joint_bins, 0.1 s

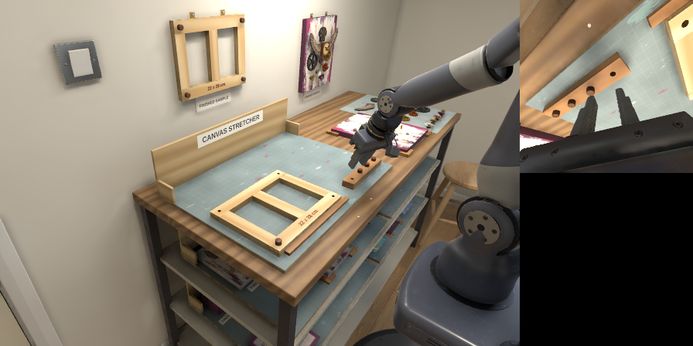R joints 20 9 115 -1 34 2, 413 -128 79, 36 -14 -92, 36 93 0, 31. Torso joints 397. Base. Camera 80 702 535, 56 -66 -50, -76 -65 1

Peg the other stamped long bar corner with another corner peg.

132 131 127 129 127 125 72 128 128 128 128
